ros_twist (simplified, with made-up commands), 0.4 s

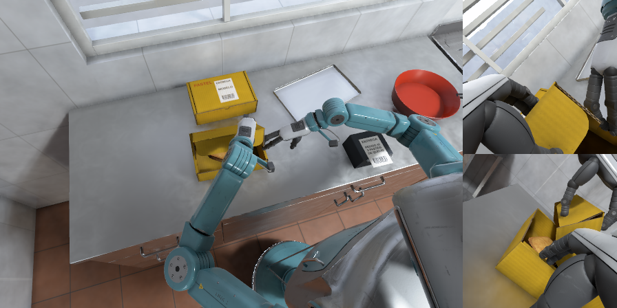R 480 -113 975, 13 23 -96, 45 85 27, 96, tips 15 -10 124, 21 104 125, 4 105 125. L 544 -10 1065, 25 -23 -94, -68 65 -34, 50, tips 15 -15 124, 21 -80 125, 5 -79 126. Base. Camera 238 288 1777, 35 -27 -89, -59 -81 1

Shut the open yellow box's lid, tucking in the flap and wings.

right_twist: {linear: {x: 0.000, y: 0.000, z: 0.000}, angular: {x: 0.00, y: 0.00, z: 0.00}}
right_gripper: {position: 0.084}
right_thumb: {thumb_x: 0.000, thumb_y: 0.000, thumb_z: 0.000}
right_index: {index_x: 0.000, index_y: 0.000, index_z: 0.000}
right_middle: {middle_x: 0.000, middle_y: -0.001, middle_z: 0.002}
left_twist: {linear: {x: -0.030, y: 0.011, z: -0.098}, angular: {x: -0.20, y: -0.20, z: 0.01}}
left_gripper: {position: 0.037}
left_thumb: {thumb_x: -0.002, thumb_y: 0.001, thumb_z: 0.003}
left_index: {index_x: -0.003, index_y: 0.000, index_z: 0.000}
left_middle: {middle_x: 0.000, middle_y: 0.000, middle_z: 0.000}
cmd_vel: {linear: {x: 0.000, y: 0.000}, angular: {z: 0.000}}
